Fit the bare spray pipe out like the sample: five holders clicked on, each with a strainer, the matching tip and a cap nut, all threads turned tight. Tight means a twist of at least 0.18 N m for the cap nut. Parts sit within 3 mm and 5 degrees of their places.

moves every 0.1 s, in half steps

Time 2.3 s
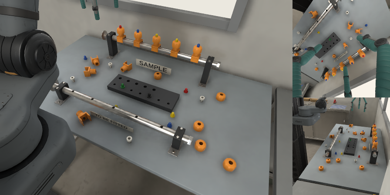C545 R460567434501600500410501544128e444492377

hold
R500504500
R500512500e500512500
R500524500e500526500
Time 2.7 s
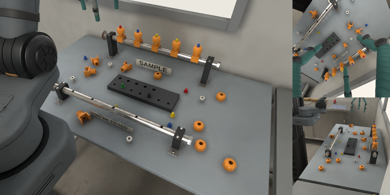C545 R460569434501600500410501544128e444493377

R500536500e500536500
R500544500e500540500
R500550500e500542500
R500548500e500542500
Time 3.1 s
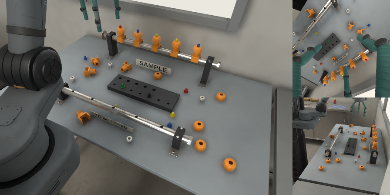C545 R460580434501600500410501544128e444502377

R500542500e500540500
R500538500e500540500
R500540500e500540500
R500540500e500540500
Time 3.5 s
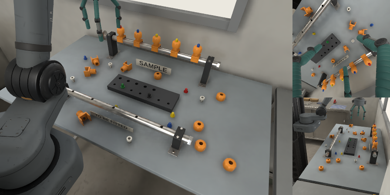C545 R460589434501600500410501544128e444511377

R500538500e500540500
R500538500e500540500
R500542500e500540500
R500540500e500540500
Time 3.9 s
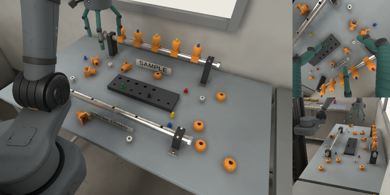C545 R460598434501600500410501544128e444520377

R500538500e500540500
R500538500e500540500
R500540500e500540500
R500538500e500540500
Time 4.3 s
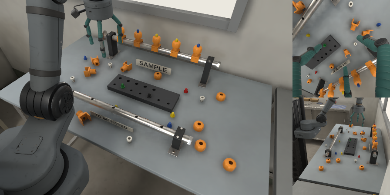C545 R460607434501600500410501544128e444529377

R500530500e500540500
R500520500e500532500
hold
hold
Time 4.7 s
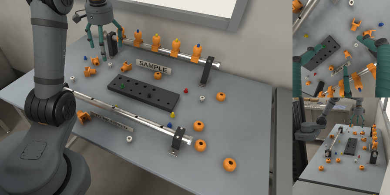C545 R460610434501600500410501544128e444535377

hold
hold
hold
R495500507502498502500
R488500516507494503460
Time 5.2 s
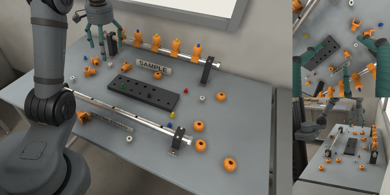C545 R459610434500600500410500544128e444535377

R473500533517486507460
R459500549526478510460
R452502558530476510460
R449508564534474511460
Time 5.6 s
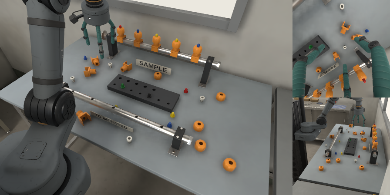C545 R451610444493598516405488529109e442534375

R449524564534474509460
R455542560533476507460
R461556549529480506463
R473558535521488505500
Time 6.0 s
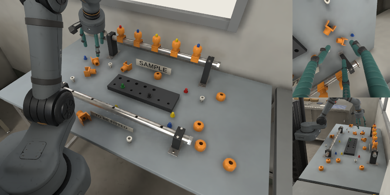C545 R441619457483592536403479507072e441534375

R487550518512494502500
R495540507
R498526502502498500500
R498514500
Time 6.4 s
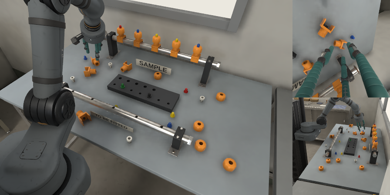C545 R439628459481589541403477503054e442535378

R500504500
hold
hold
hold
